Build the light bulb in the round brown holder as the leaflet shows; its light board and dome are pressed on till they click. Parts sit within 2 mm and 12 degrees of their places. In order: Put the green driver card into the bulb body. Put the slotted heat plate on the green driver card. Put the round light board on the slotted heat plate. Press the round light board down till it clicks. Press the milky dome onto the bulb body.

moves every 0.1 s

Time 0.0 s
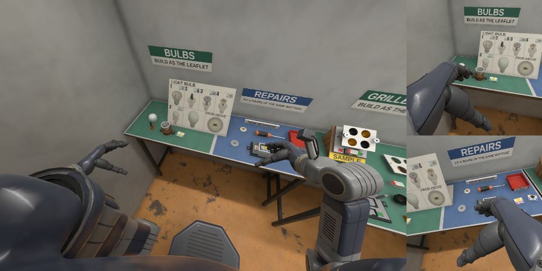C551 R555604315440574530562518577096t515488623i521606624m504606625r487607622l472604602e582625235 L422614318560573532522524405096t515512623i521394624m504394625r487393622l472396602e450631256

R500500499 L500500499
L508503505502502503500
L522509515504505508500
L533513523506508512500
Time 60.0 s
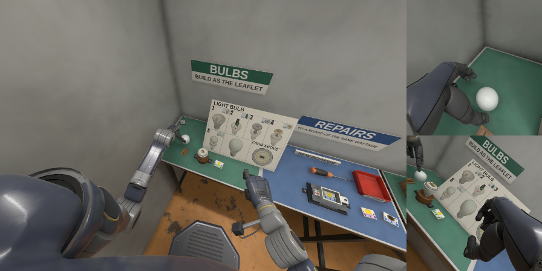C551 R541635299498588547495453588020t516522606i517571607m506544574r490540566l478539559e579605182 L465655379540588525553500415078t515500624i524407625m506407625r490460566l479461560e432627271

L501501500
L505510503
L509518506
L509519506
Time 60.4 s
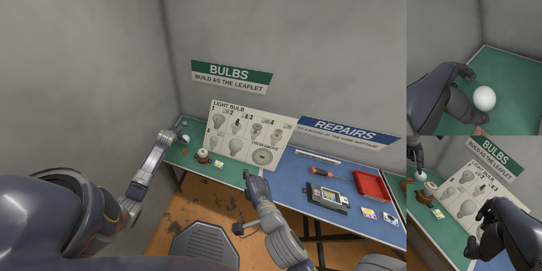C551 R541635299498588547495453588020t516522606i517571607m506544574r490540566l478539559e579605182 L467660381540588525553500415078t515500624i524407625m506407625r490460566l479461560e433627272

L507516505
L505511503
L503507501
L502504500
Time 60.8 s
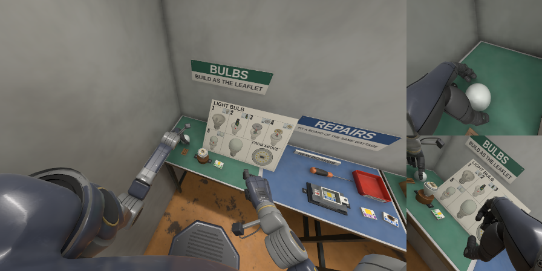C551 R541635299498588547495453588020t516522606i517571607m506544574r490540566l478539559e579605182 L470665382540588525553500415078t515500624i524407625m506407625r490460566l479461560e433627274

L501502500
hold
L500500499
hold
hold
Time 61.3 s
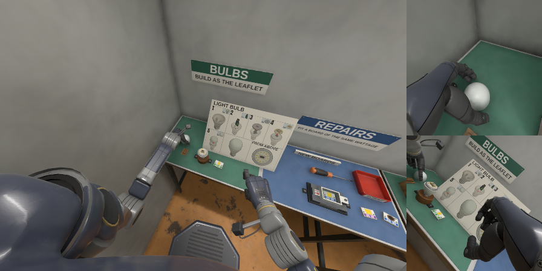C551 R541635299498588547495453588020t516522606i517571607m506544574r490540566l478539559e579605182 L470666382540588525553500415078t515500624i524407625m506407625r490460566l479461560e433627274

Lt500496500i500506500m500504500
Lt500495500i500507500m500505500
Lt500495500i500507500m500505500
Lt500495500i500506500m500505500
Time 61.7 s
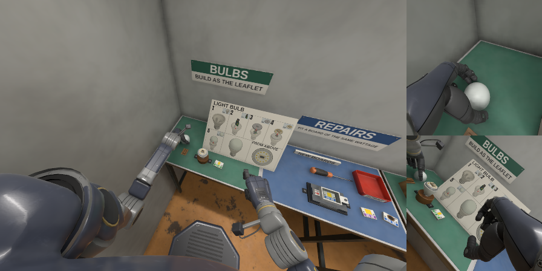C551 R541635299498588547495453588020t516522606i517571607m506544574r490540566l478539559e579605182 L470666382540588525553500415066t515495624i524414625m506412625r490460566l479461560e433627274

Lt500495500i500506500m500505500
Lt500496500i500506500m500505500
Lt500496500i500505500m500505500
Lt500496500i500505500m500505500
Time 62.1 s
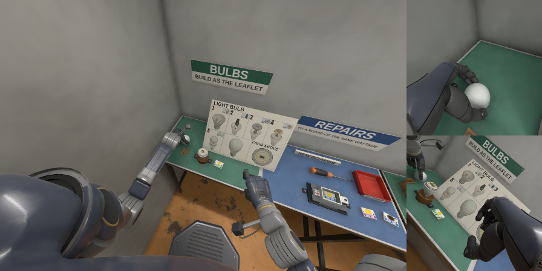C551 R541635299498588547495453588020t516522606i517571607m506544574r490540566l478539559e579605182 L470666382540588525553500415055t515490624i524421625m506418625r490460566l479461560e433627274

Lt500496500i500505500m500505500
Lt500501500i500499500m500501500
Lt500494500i500501500m500501500r500500499l500500499
Lt500488499i499504500m500504499r500500497l500500498
Lt501484498i499507499m500506498l501500497
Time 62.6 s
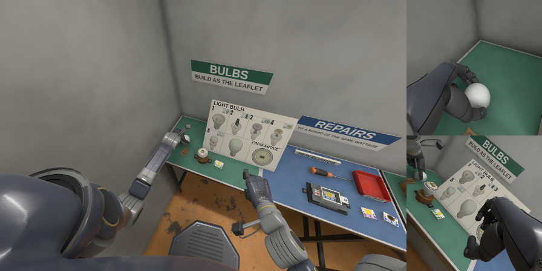C551 R541635299498588547495453588020t516522606i517571607m506544574r490540566l478539559e579605182 L470666382540588525553500415052t515488624i524422625m506420625r490460564l479461558e433627274

Lm500507498r500500497
Lt500485498i500509499m500509498r500500497l501499497
Lr500500497
Lr500500497l500500498
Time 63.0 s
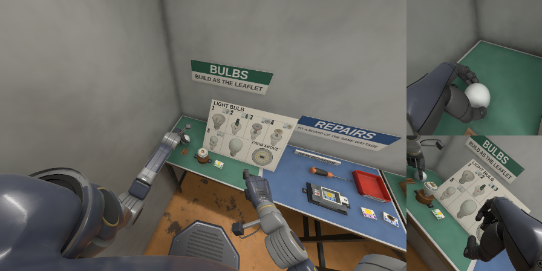C551 R541635299498588547495453588020t516522606i517571607m506544574r490540566l478539559e579605182 L470666382540588525553500415050t515487624i524423625m506420625r491460561l479460555e433627274

L500499499i499508499m500508499r500500497l500500498
L500496499
L500493499r499499498l500499498
L499488500
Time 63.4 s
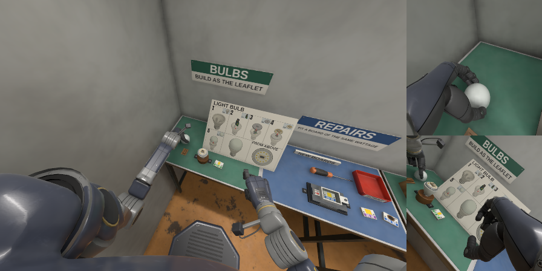C551 R541635299498588547495453588020t516522606i517571607m506544574r490540566l478539559e579605182 L470664382540588525553500415050t515487624i524424625m506420625r490459558l479460552e433627274

L499482499
L500471499t501485498r500499499l500499499e494496507
L501462498e492494510
L503455495500501500500e492494511
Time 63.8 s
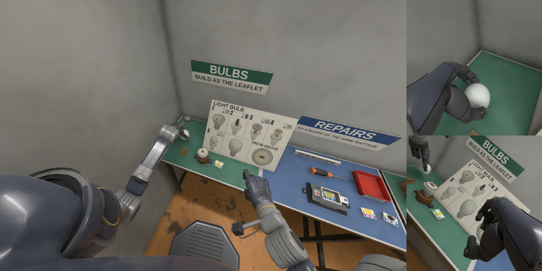C551 R541635299498588547495453588020t516522606i517571607m506544574r490540566l478539559e579605182 L470651382540588525553500415050t515487624i524424625m506421625r490458557l478459551e431626277

L509455490500503500500t502485498r500499499
L518466478500505500500
L527480467500507500500
L532492461500508500500
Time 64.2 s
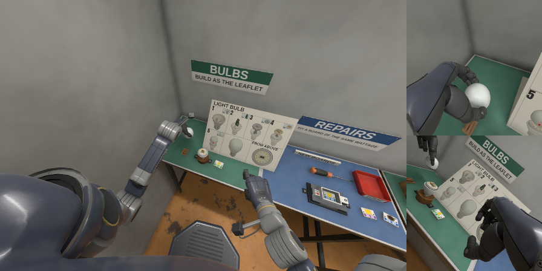C551 R541635299498588547495453588020t516522606i517571607m506544574r490540566l478539559e579605182 L479638371541588522546501411050t516488624i524424625m506421625r490458556l478459551e432626276

L533498460500509500500
L532500461500509500500e513508476
L530500463500508500500
L526499468499507500500
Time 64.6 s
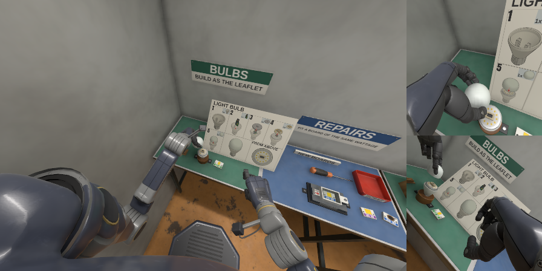C551 R541635299497588547495453588020t516522606i517571607m506544574r490540566l478539559e579605182 L493638355544588517535501406050t516488624i524424625m506421625r490458556l478459551e438629265

L522500474499506499500
L514506483500504499500
L506510492
L502507497500501500500
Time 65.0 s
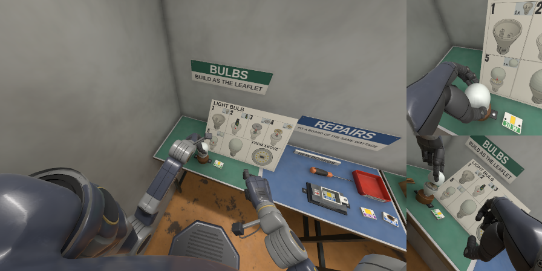C551 R541635299497588547495453588020t516522606i517571607m506544574r490540566l478539559e579605182 L498641349545588514530500405050t516488624i524424625m506421625r490458556l478459551e443631258

hold
hold
hold
L499506500t501477496i498511498m500511497
L499513501t501473495i498513498m499513497r500499500
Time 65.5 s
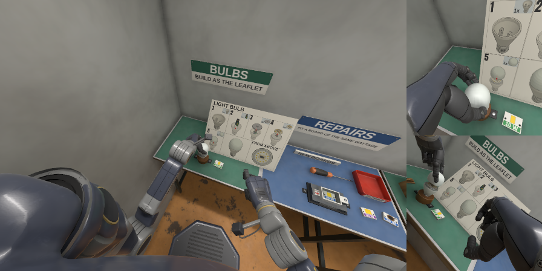C551 R541635299497588547495453588020t516522606i517571607m506544574r490540566l478539559e579605182 L498642349545588514530500404050t516487624i524424625m506421625r490458556l478459551e444631256

L499513501t501472495i498514498m499514497
L499510500
L499506499
L499504499
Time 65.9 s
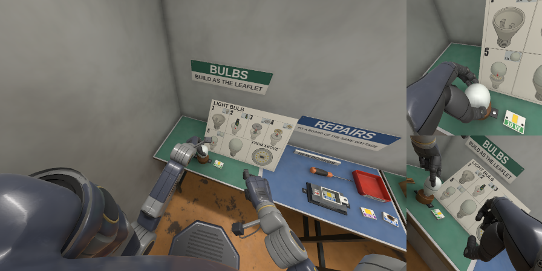C551 R541635299497588547495453588020t516522606i517571607m506544574r490540566l478539559e579605182 L498647349545588514529500404049t515487624i523424626m506421625r490457556l478459551e447631252

L499504499
L499506498
L499509498
L500511497
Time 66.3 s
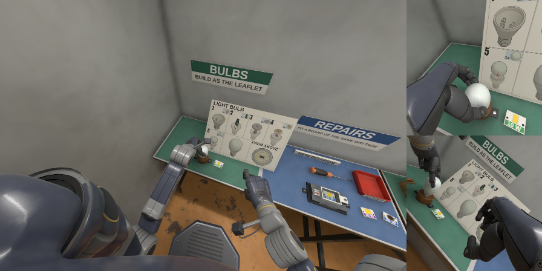C551 R541635300497588547495453588020t516522606i517571607m506544574r490540566l478539559e579605182 L498648350545588515530501404049t517487624i524424626m506422625r490457556l478459551e449631251

L500514497
L500516497
L500517496
L500519496
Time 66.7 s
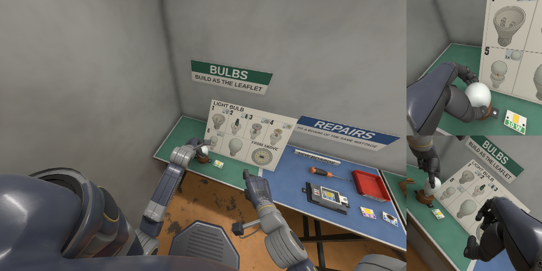C551 R541635300497588547495453588020t516522606i517571607m506544574r490540566l478539559e579605183 L498648350546587516529502404050t518487624i524423626m506421625r490457556l478459551e451631248

L500520497
L500520497
R499500502 L501521497
L501522497
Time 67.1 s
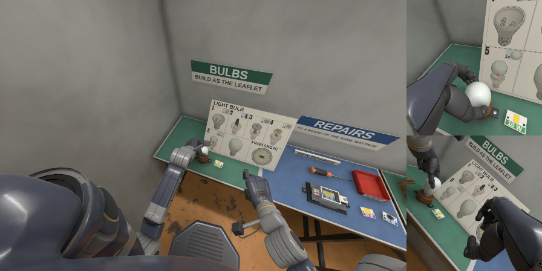C551 R541635300497588547495452588020t516522606i517571607m506544574r490540566l478539559e579605183 L498649350546587517529504404050t519487624i525422625m506421625r490457556l478459551e452630247

hold
hold
hold
L501514499
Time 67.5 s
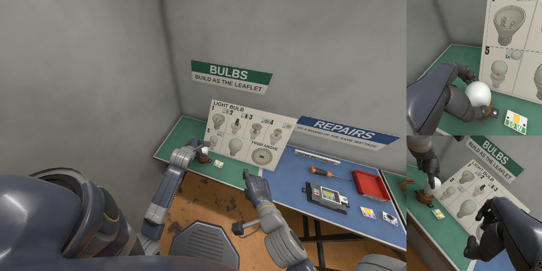C551 R541635300497588547495453588020t516522606i517571607m506544574r490540566l478539559e579605183 L498649350546587518529504405050t520486624i525422625m506421625r490457556l478459551e453630247

L501507501
L501503502
L501500502
L501498501
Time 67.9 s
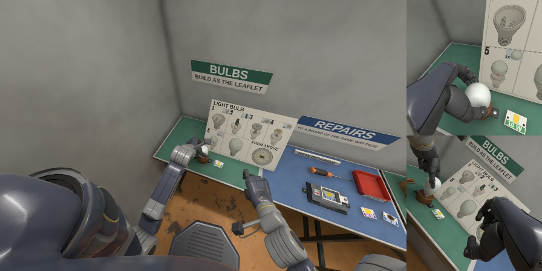C551 R541635300497588547495453588020t516522606i517571607m506544574r490540566l478539559e579605182 L498648350545588515530501404050t517488625i524424626m505422625r490457556l478459551e449631251

L500498500
L500498500t501471494i499513497
hold
hold
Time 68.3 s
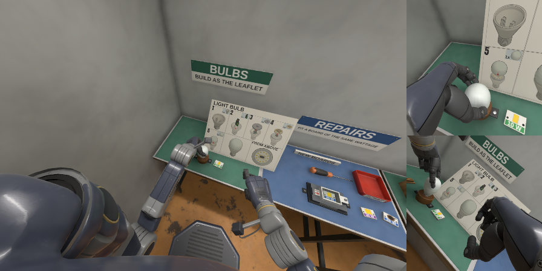C551 R541635299497588547495453588020t516522606i517571607m506544574r490540566l478539559e579605182 L498648350545588514530500405050t517488625i524424625m505422626r490457556l478459551e447631252

L500499500t501478497i499510499m501510498
L500500500t500492500i500503500m500503500
Lt500501500i500499500m500499500
Lt500502500i500498500m500498500
L499497499t500502500i500497500m500497500
L497494498t500503500i500496500m500496500
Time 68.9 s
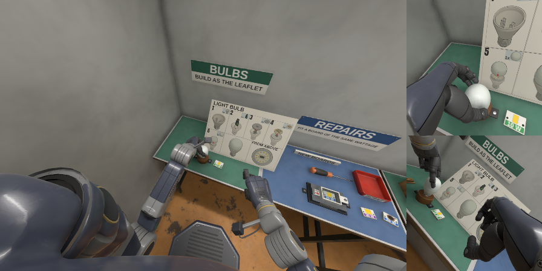C551 R541635299497588547495453588020t516522606i517571607m506544574r490540566l478539559e579605182 L498647350545588514530500404056t517491625i524421625m505419626r490457556l478459551e447631252

L494488497t499509500i500487500m500489500r500501502l500501501
L490482496t499514500i500482500m501484500r500503504l500502505
L483472493501501501500m501487499r500501505l500501504
L477466488502502502500t499505499r500501503
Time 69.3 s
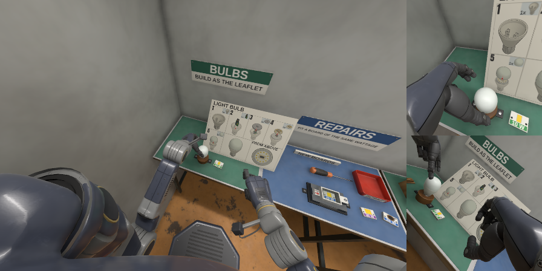C551 R541635299497588547495453588020t516522606i517571607m506544574r490540566l478539559e579605182 L492637347544589515529501404087t515505625i524403626m506403625r490459561l478460555e447631252

L473471479504505504500r500500502l501500502e531496470
L471481472507508506500r500500502e551490451
L474488472508508507500r500500502l500500502e549485452
L478493475507507507500r500500502l500500502
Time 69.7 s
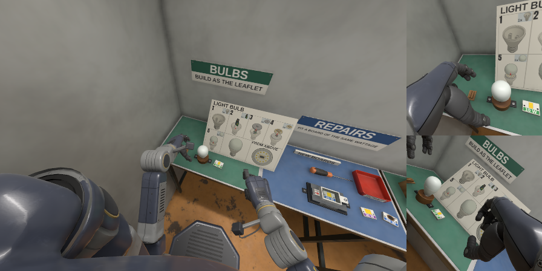C551 R541635300497588547495453588020t516522606i517571607m506544574r490540566l478539559e579605182 L480629337538590519518513403088t515505624i524402626m506402625r490459563l478460557e464627236

L482495481505506505500r500500502
L487497487503504504500r500500502
L493499493l500500501
L498500498501501501500r500501501
